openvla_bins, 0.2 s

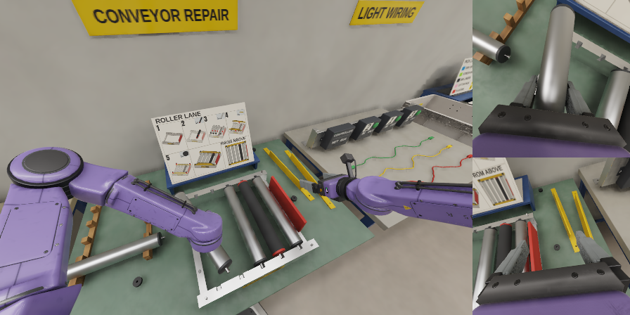R 294 85 589, -23 -4 97, 95 -21 22, 94. L -147 239 577, -35 28 90, 77 -46 44, 54. Base. Camera 684, 0 -72 -69

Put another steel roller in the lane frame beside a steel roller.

128 128 128 128 128 128 255 160 123 135 128 149 146 90 128 128 128
